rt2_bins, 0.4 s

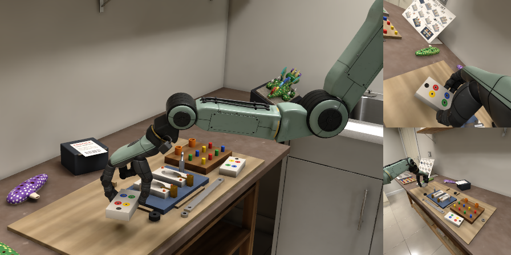R 465 535 902, 0 1 -100, 78 62 0, 52, tips 20 19 149, 31 90 150, 8 90 149, -14 52 68. Base. Camera -459 1140 1477, 71 -62 -33, -64 -76 5

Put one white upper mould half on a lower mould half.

0 144 95 149 128 127 34 172 128 128 128 128 128 128 128 128 128 128 128 128 128 128 128
